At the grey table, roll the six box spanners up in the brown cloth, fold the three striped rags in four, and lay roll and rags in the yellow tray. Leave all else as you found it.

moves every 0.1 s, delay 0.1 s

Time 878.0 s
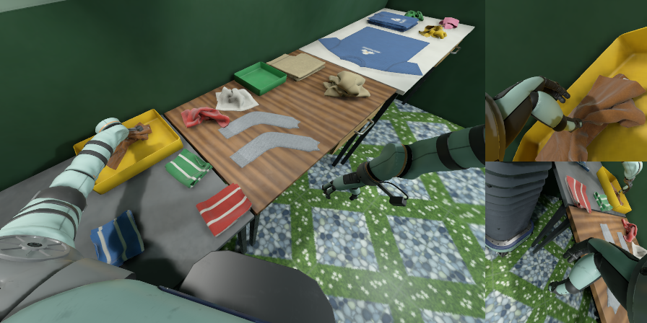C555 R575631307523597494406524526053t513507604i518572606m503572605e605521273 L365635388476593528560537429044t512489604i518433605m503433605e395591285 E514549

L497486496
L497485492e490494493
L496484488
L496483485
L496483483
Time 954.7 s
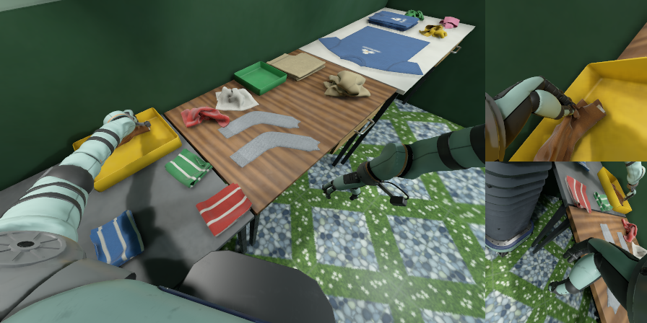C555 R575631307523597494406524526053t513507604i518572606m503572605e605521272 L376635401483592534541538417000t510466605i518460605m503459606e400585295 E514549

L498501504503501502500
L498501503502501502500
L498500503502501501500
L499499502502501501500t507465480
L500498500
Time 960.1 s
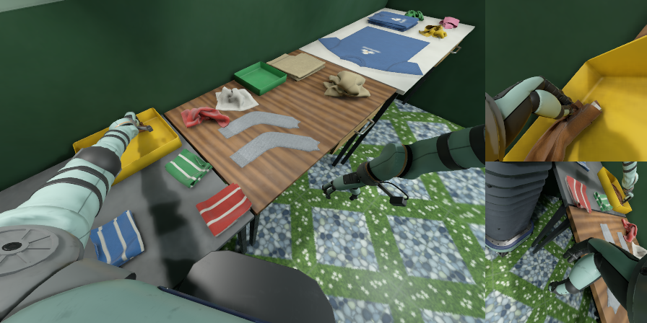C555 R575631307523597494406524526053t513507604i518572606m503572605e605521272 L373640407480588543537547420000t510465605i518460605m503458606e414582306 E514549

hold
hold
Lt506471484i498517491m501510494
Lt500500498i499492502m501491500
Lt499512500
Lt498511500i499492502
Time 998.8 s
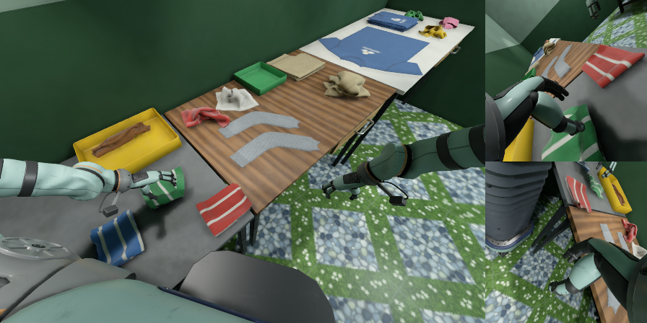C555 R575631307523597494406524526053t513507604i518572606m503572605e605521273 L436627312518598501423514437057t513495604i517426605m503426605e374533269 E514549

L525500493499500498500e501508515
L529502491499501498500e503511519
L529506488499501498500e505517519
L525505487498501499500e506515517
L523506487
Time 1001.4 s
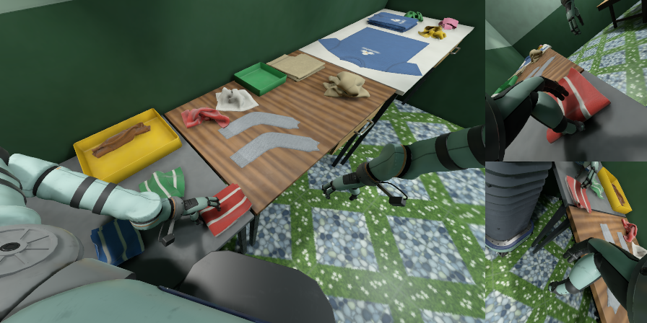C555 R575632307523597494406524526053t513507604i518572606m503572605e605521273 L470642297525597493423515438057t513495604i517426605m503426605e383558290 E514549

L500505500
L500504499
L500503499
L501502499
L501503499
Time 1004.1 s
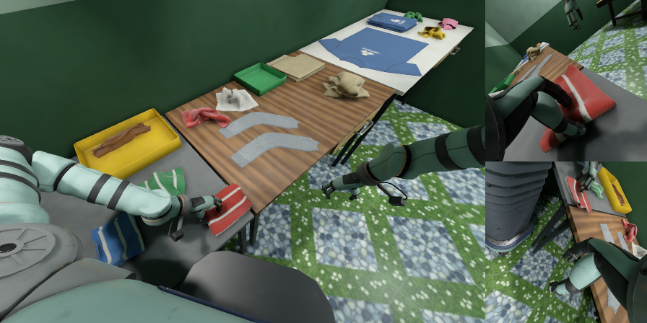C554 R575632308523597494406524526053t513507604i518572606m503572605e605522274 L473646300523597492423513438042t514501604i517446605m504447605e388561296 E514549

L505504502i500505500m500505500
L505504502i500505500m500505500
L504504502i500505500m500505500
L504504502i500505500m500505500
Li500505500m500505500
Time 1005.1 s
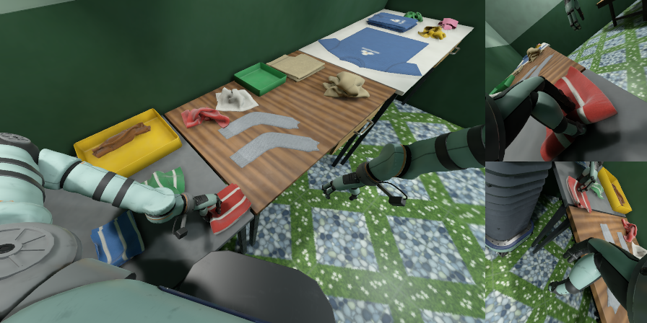C555 R575632307523597494406524526053t513507604i518572606m503572605e605522273 L475646302524597492423514438028t514500604i517460605m504460606e389562297 E514549

Lt501463494i498517490m501509494
Lt502460491i498518489m501511494
Lt501469489i498513491
Lt501471490i498512492m501505498
Lt501470489
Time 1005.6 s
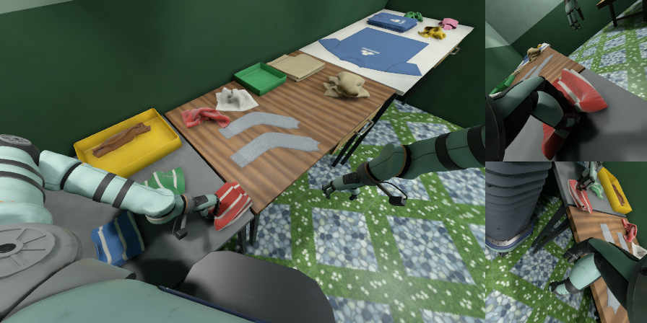C555 R575632307523597494406524526053t513507604i518572606m503572605e605522273 L475646301524597493423515438000t515482604i516470600m504468601e389563296 E514549

Lt502469488
Lt502468488
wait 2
L501501500t502468487
L501499500
L501497501
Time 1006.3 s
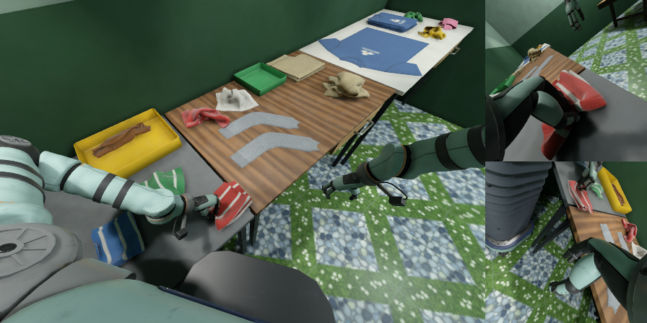C555 R575632307523597494406524526053t513507604i518572606m503572605e605522273 L475646302525597493423515438000t515481604i516469601m504469601e388563296 E514549

L500495501
L500494500
L500492500t501475492i498510494m500502499
L501491500t500483495i499505497m500500501
L501490501t499486497i499503498m500499501
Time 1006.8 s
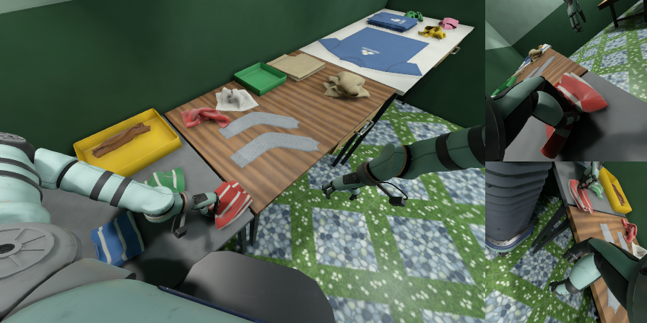C555 R575632307523597494406524526053t513507604i518572606m503572605e605521273 L476643302525597493423516438000t515481604i517469601m504468602e388560296 E514549

L500488502
L500488502e501487505
L500487503e503486506
L501487503e502486505
L500487503e502487503
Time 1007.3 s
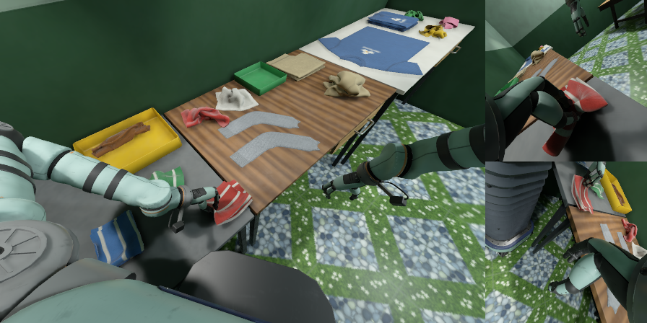C555 R575631307523597494406524526053t513507604i518572606m503572605e605521273 L476637304525597493423516438000t514480604i518468601m504467603e388554297 E514549

L500487503i499503498e502487503
L500488502e502488503
L500489502i499504498e502488503
L500492502e503491503
L500495501e503495502
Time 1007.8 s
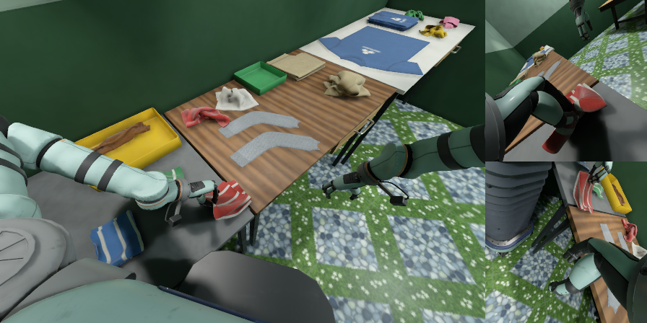C555 R575631307523597494406524526053t513507604i518572606m503572605e605521273 L476631305525597493423516438000t514479604i516466602m504467603e389547299 E514549

hold
L500498499i499506497
hold
hold
Li499505497
hold
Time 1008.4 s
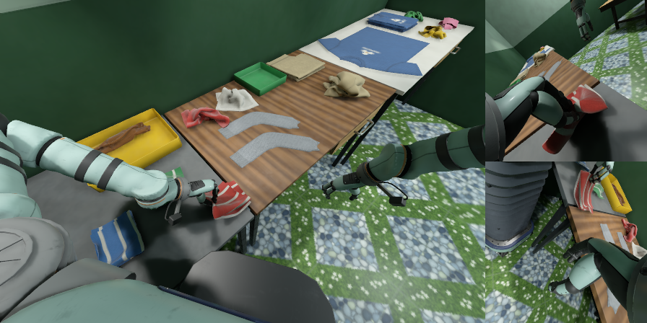C555 R575632307523597494406524526053t513507604i518572606m503572605e605521273 L476631306525597493423516438000t514479604i517467602m504466603e389546299 E514549

hold
L501497499
L501496501e503494504
L501494503e503492504
L501491505e504491503
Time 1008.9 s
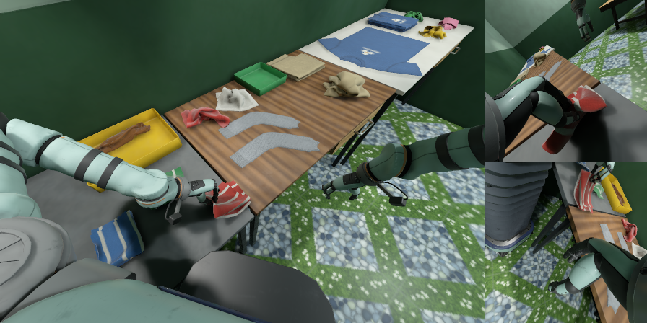C555 R575632307523597494406524526053t513507604i518572606m503572605e605521273 L476630306525597493423516438000t514479604i517466602m504466603e390545300 E514549

L501489505e504488503
L501488506e504488502
L502489506e505489503
L502489506e505489503
L501490506e503488502
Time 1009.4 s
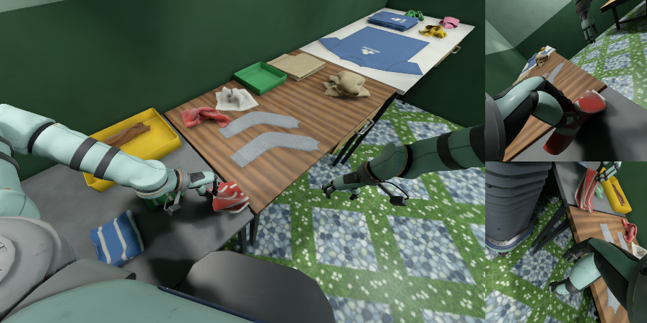C555 R575631307523597494406524526053t513507604i518572606m503572605e605521272 L476625310525597493423516438000t514479604i517466602m504466603e392538301 E514549

L501490506e503489502
L501493503e504493503
L501496501e504494502
L500497500
hold
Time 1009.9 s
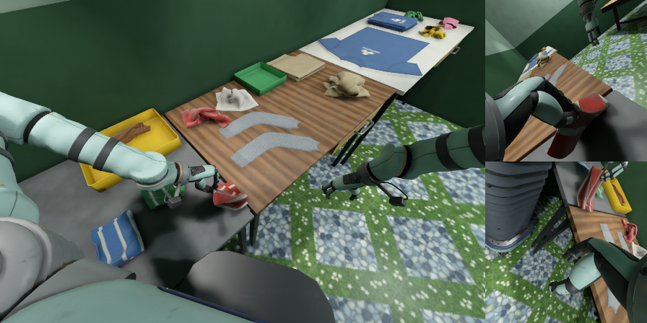C555 R575632307523597494406524526053t513507604i518572606m503572605e605521273 L477621313525597493423516438000t514479604i517466602m504466603e393533301 E514549

L500498499
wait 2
L500498500
L500497501
L500494503
L500492505
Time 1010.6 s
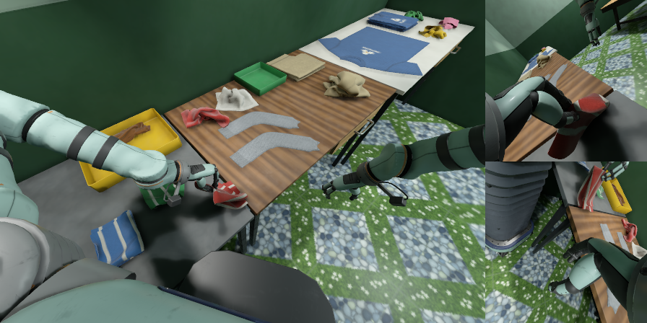C555 R575631307523597494406524526053t513507604i518572606m503572605e605521273 L477621313525597493423516438000t514479604i517466602m504466603e393533301 E514549

L500491506
L499489507e504488500
L499489508e506486501
L500489509
L499489509
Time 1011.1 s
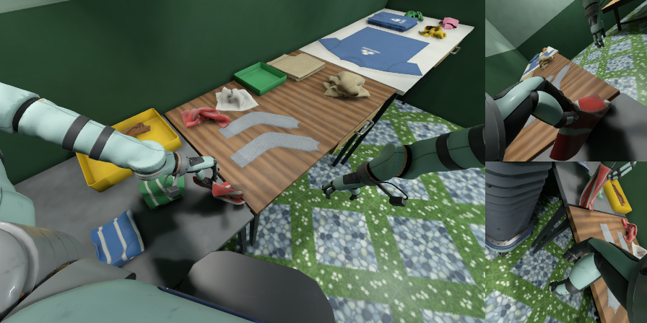C555 R575632307523597494406524526053t513507604i518572606m503572605e605521273 L477616317525597493423516438000t514479604i517466602m504466603e395527301 E514549

L498489509501500501500e503487499
L497489509e506485500
L496489510502500501500e505485499
L495489511502499502500e506486499
L495489511502499502500e507486499
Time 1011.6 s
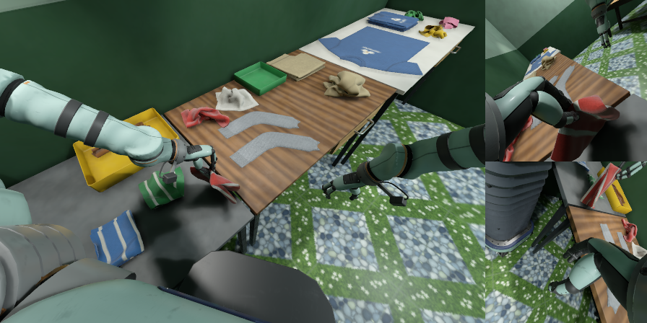C555 R575631307523597494406524526053t513507604i518572606m503572605e605521273 L475611323524597495423516438000t514479604i517466602m504466603e396520299 E514549

L495489510502499502500e505488498
L496490509502499502500e504490498
L497492507e503493499
L498494504501500501500e502496500
L499496502e502498501
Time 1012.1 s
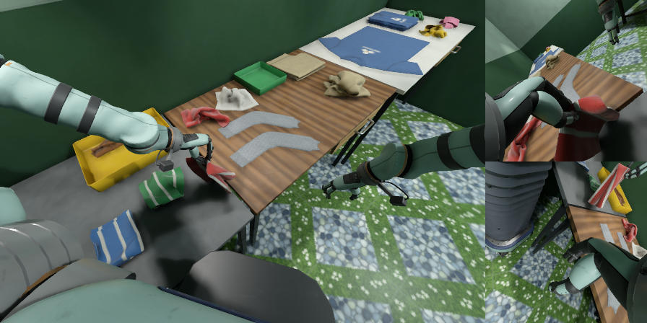C555 R575631307523597494406524526053t513507604i518572606m503572605e605521272 L472606329521598498424515437000t514479604i517466602m504466603e398513298 E514549

Le503500502
hold
hold
hold
hold
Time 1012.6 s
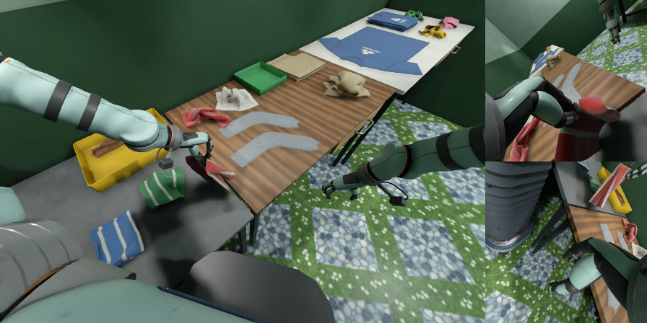C555 R575631307523597494406524526053t513507604i518572606m503572605e605521273 L472606330521598499423515438000t514479604i517466602m504466603e398513298 E514549

hold
hold
hold
hold
hold
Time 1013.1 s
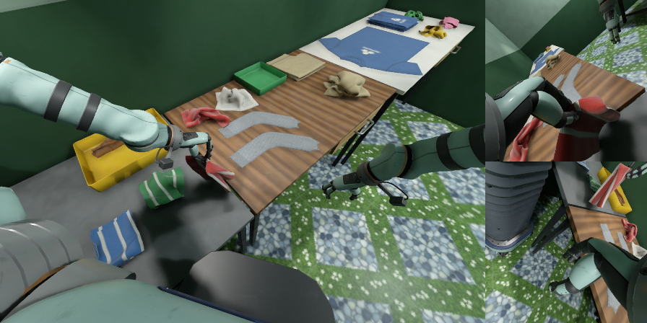C555 R575631307523597494406524526053t513507604i518572606m503572605e605521273 L472606330521598499423515438000t514479604i517466602m504466603e398513298 E514549

hold
hold
hold
hold
L497497503
L493495508
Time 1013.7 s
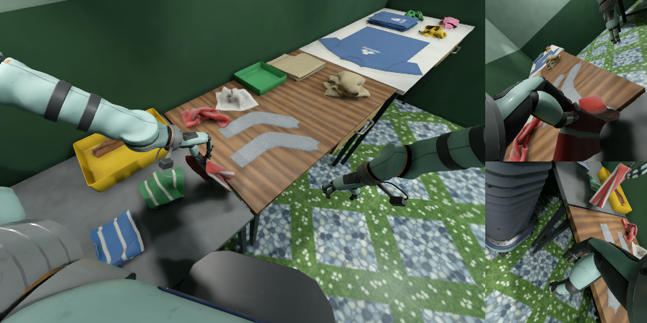C555 R575631307523597494406524526053t513507604i518572606m503572605e605521273 L472606330521598499423515438000t514479604i517466602m504466603e398513298 E514549

L489493514
L485492521
L482490526
L481489528t500486496i499507497e487512493
L480488529501500500500t501482494i499509495m500503498e486517494
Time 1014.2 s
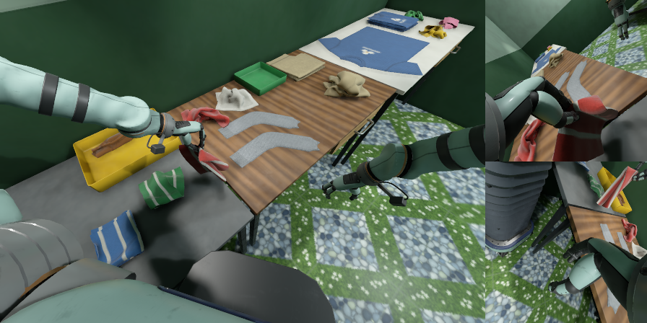C555 R575631307523597494406524526053t513507604i518572606m503572605e605521273 L465602340521598499423515438000t514479604i517466602m504466603e394514295 E514549

L479488529502499501500t501479493i498511494m500504498e488516495
L481487528502499501500t501476491i498512492m500505497e492514498
L482486529502498502500t502473489i497514491m501505496e496512501
L482485529503498502500t502470487i497516489m501506496e499509503
L482486528503499502500e501508505
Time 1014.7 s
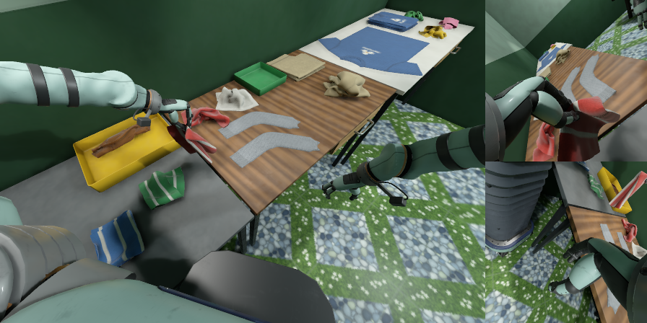C555 R575631307523597494406524526053t513507604i518572606m503572605e605521273 L455596357519598501424515437000t514478604i517466602m504467603e388523292 E514549

L483487527504499502500e501508505
L484489527504498502500e503508507
L484492525503498502500e504510509
L484495522503499503500e504511509
L485497521503499503500e505511510
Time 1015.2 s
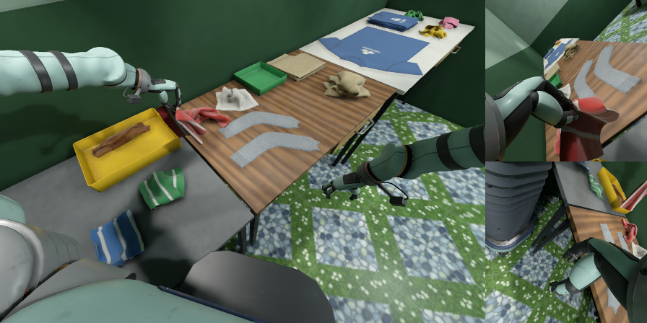C555 R575631307523597494406524526053t513507604i518572606m503572605e605521273 L444591373515599507425516436000t514478604i517466602m504467603e389527295 E514549

L485499520503499502500e505511509
L485500520504499502500e505513510
L485500520504499503500e506514511
Re500502501 L485499520503499503500e508514511
L486499520503499503500e509515512
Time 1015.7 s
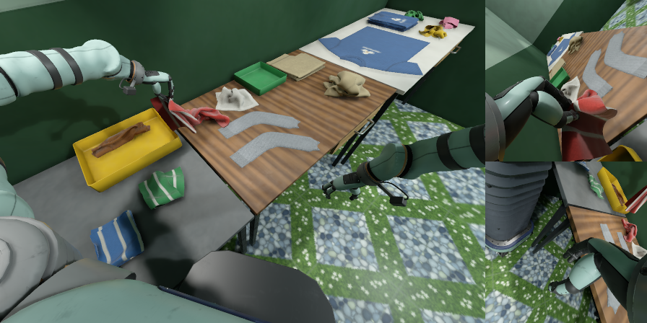C555 R575631307523597494406524526053t513507604i518572606m503572605e605521272 L435591385510599512425516436000t514478604i517466602m504467603e391533299 E514549

L485499520503499502500e510516512
L485500520503499502500e512517513
L486500519503499503500e513517512
L486501517503499503500e514516513
L488503513503500502500e513515511
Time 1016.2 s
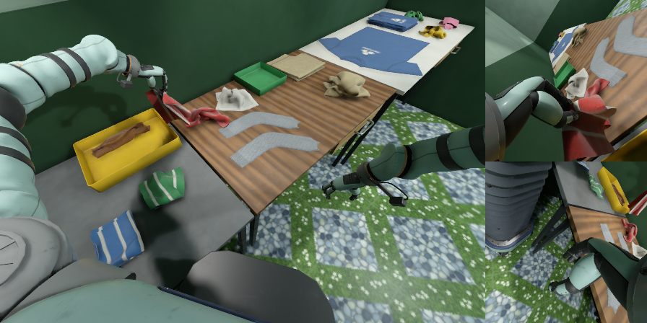C555 R575632307523597494406524526053t513507604i518572606m503572605e606521272 L427592398506598517425516436000t514478604i517466602m504467603e396542305 E514549

L491506508e511515508
L493509502e507515505
L494511497501500501500e502515502
L493512494t501477491i498513492m501504497e498514499
L492512492500501500500t500485495i499508495m500501499e498513498
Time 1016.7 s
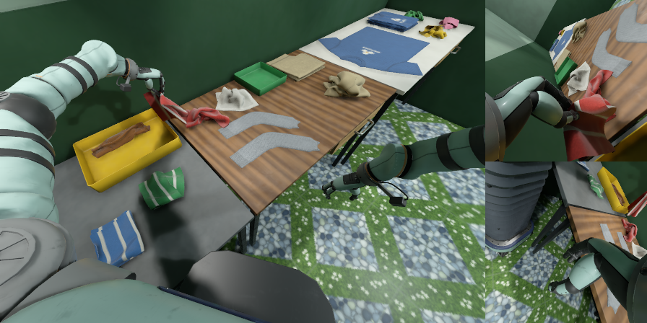C555 R575632307523597494406524526053t513507604i518572606m503572605e605521272 L421597402504598519425516436000t514478604i517466602m504467603e400550308 E514549

L491510490t500488497i499506497
L490509489499501499500m501500500
L489509489m500501500
L489509489499500499500e496511496
L489509488
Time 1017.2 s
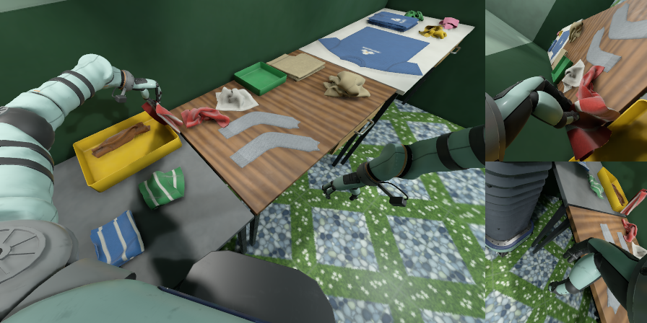C555 R575631307523597494406524526053t513507604i518572606m503572605e606521272 L415604397505598518424516437000t514479604i517466602m504466603e396555305 E514549

L489510488499501499500
L489510489
L489510489499500500500
L489510488499500500500e496510495
L489510488499500499500
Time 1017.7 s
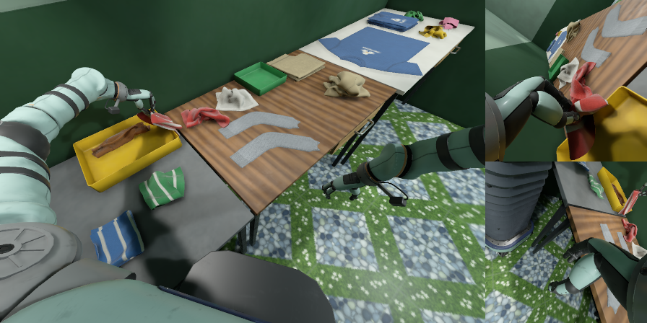C555 R575632307523597494406524526053t513507604i518572606m503572605e606521272 L408611391507598516423516438000t514479604i517466602m504467603e392560300 E514549

L489511489
L489510489e498512496
L491509490499500499500e500511496
L492508491
L494505493
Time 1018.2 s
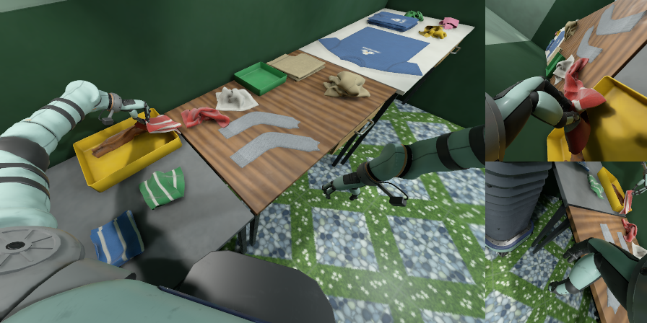C555 R575632307523597494406524526053t513507604i518572606m503572605e606521272 L402618386509599515424516437000t514479604i517466602m504467603e390565296 E514549

L496502495
hold
L501498498
L501498498
hold
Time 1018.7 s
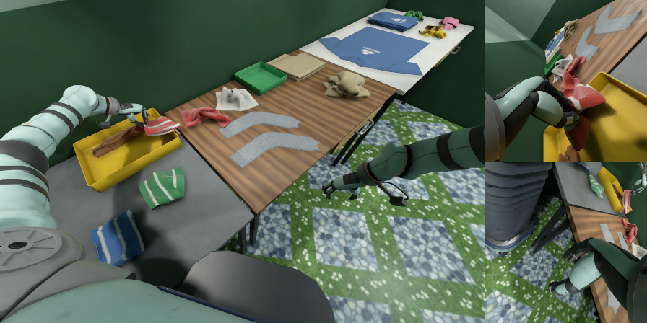C555 R575631307523597494406524526053t513507604i518572606m503572605e606521272 L400619385509599514424516437000t514479604i517466602m504467603e389565296 E514549

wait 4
L500499498
L498500497501500501500
L495502497503500502500
L492503496504500503500
L491504496504500504500
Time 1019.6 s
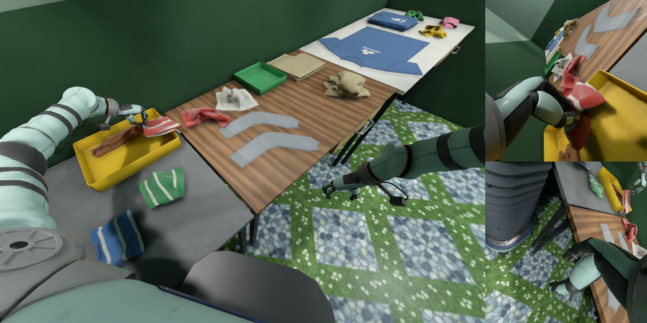C555 R575631307523597494406524526053t513507604i518572606m503572605e606521272 L398621384507598517423516438000t514479604i517467602m504466603e388566294 E514549

L490505496505500504500
L490506496505500504500
L490506495505500504500
L491506495504500504500
L492506494503500503500
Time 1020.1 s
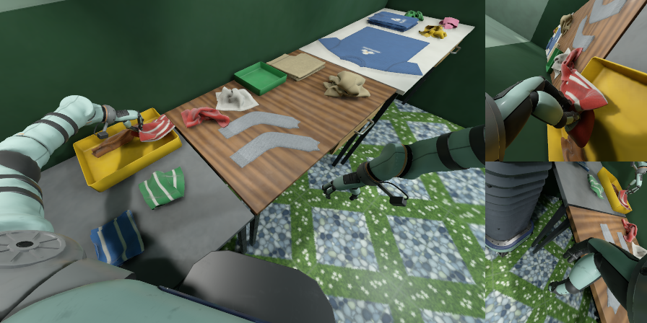C555 R575631307523597494406524526053t513507604i518572606m503572605e606521272 L393625383500597525422516439000t514479604i517467602m504466603e386568291 E514549

L493506494502500502500
L494506493
L495507492501500501500
L495507492
L495506493
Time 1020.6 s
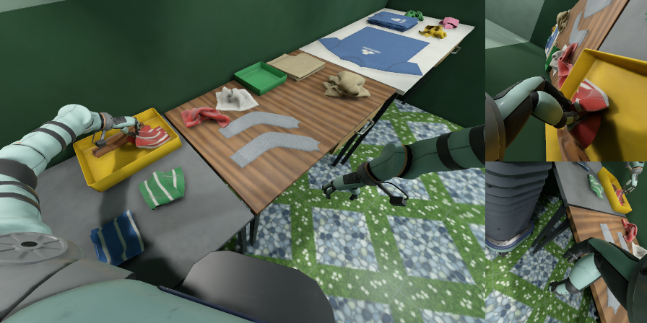C555 R575631307523597494406524526053t513507604i518572606m503572605e606521272 L388629380497596528422515440000t514479604i517467602m504466603e384570288 E514549

L496506493
L496506493
L496504494
L497503495e502508498
L499501496e502508499
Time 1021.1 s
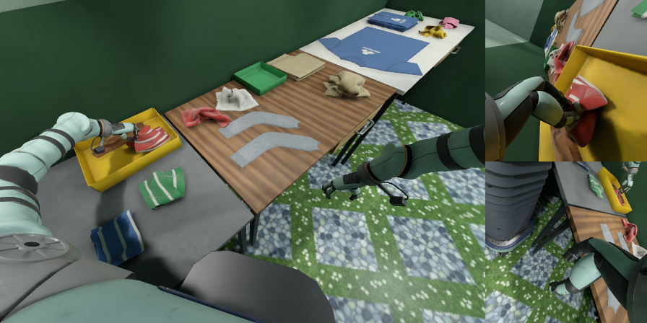C555 R575631307523597494406524526053t513507604i518572606m503572605e606521273 L385634377497596529422515440000t514479604i517466602m504466603e384572286 E514549

L500499497
L501498498
hold
hold
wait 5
L501498498500500499500
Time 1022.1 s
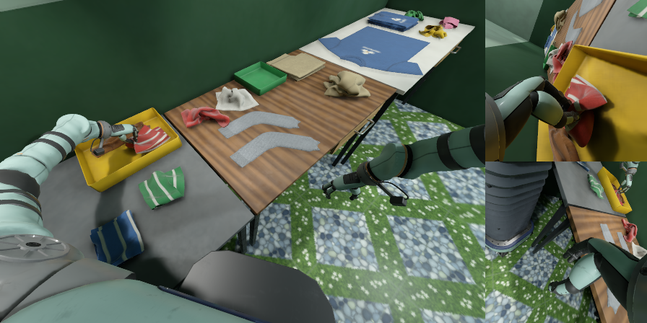C555 R575631307523597494406524526053t513507604i518572606m503572605e606521272 L385634377497596529422515440000t514479604i517466602m504466603e384574285 E514549

L500499497499500499500
L500501495
L501503494499500499500
L501504493498500498500
L500505493498500498500
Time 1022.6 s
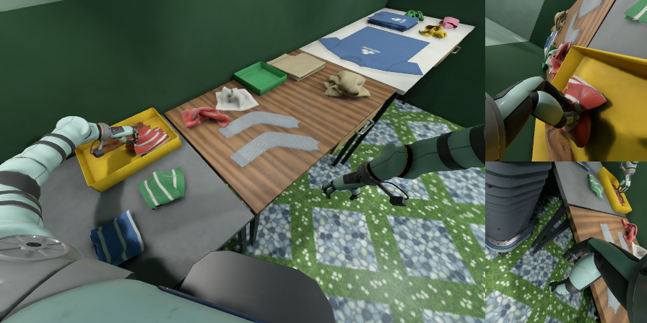C555 R575631307523597494406524526053t513507604i518572606m503572605e606521272 L385636375499596527422516439000t514479604i517466602m504466603e384574284 E514549

L500505493498500498500
L501504493497500498500
L501504494497500498500
L501504494497500498500
L502503494497500498500
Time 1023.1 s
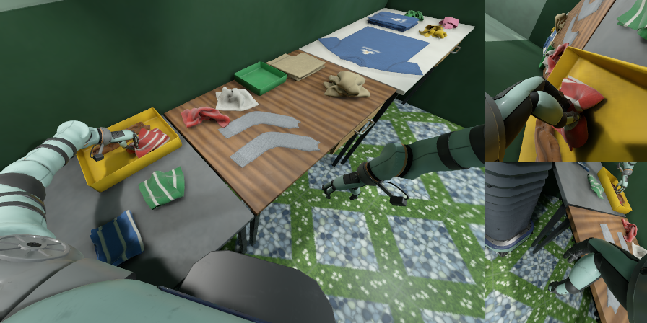C555 R575631307523597494406524526053t513507604i518572606m503572605e606521272 L385640372503598522423516439000t514479604i517466602m504467603e385576284 E514549

L502503494497500497500e506507503
L502503494497500497500
L502502495497500498500
L501501496
L501500497499500499500
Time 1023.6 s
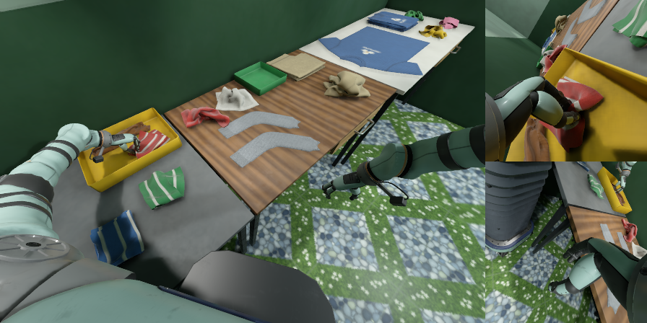C555 R575631307523597494406524526053t513507604i518572606m503572605e606521273 L386642369507598516423516438000t514479604i517467602m504467603e387579285 E514549

hold
hold
L501499498499500501500
L501499499497500502500
L501500499496500503500
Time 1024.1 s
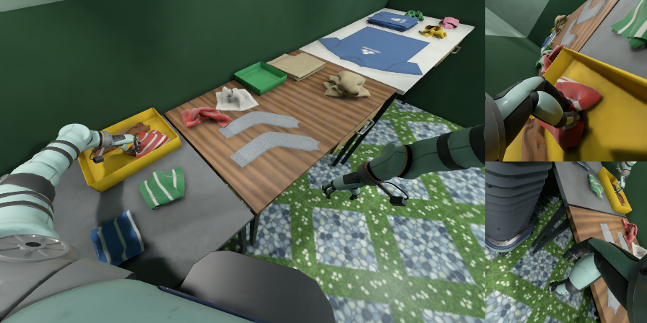C555 R575631307523597494406524526053t513507604i518572606m503572605e606521273 L386643369507599513423514437000t514479604i517466602m504467603e387578287 E514549

L502500500495499503500
L501500499495499503500
L501499499497500502500
L501499499498500501500
hold
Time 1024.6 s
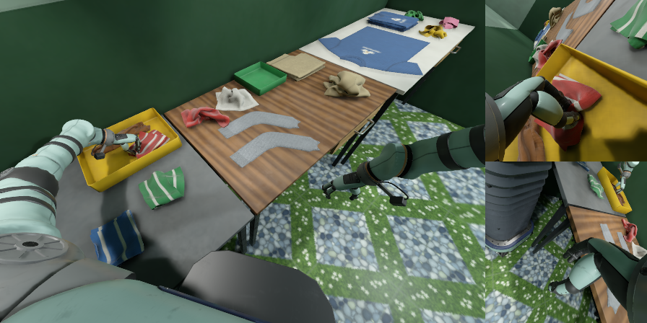C555 R575631307523597494406524526053t513507604i518572606m503572605e605521273 L385644369502600506423506436000t514479604i517467602m504467603e389577289 E514549

hold
Lt498502500i500493503m500491501
Li500492503
Lm500491501
Li500492502m500491500
Li500492502m500491500
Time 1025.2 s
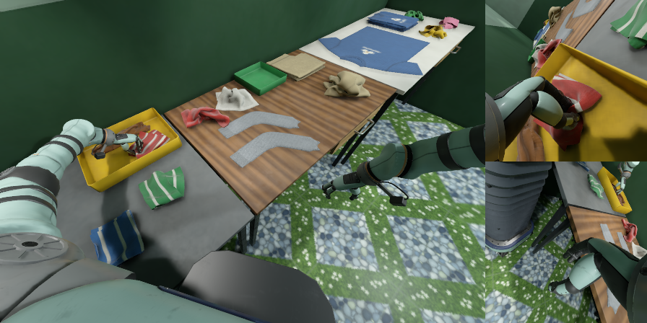C555 R575631307523597494406524526053t513507604i518572606m503572605e606521273 L386644369502600506423506436008t513480604i517461604m504459604e389577289 E514549

Li500492502m500490500
Li500492502m500489502
Li500492502m500488502
Li500492502m500487502
Li500492502m500487501
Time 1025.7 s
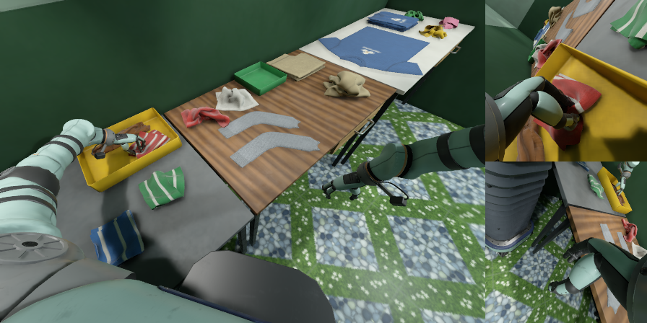C555 R575631307523597494406524526053t513507604i518572606m503572605e606521272 L386644369502600506423506436019t512481604i517455606m503444605e389577289 E514549

Li500492501m500489500
Li500492501
Li500492501
Li500492501
Li501492500
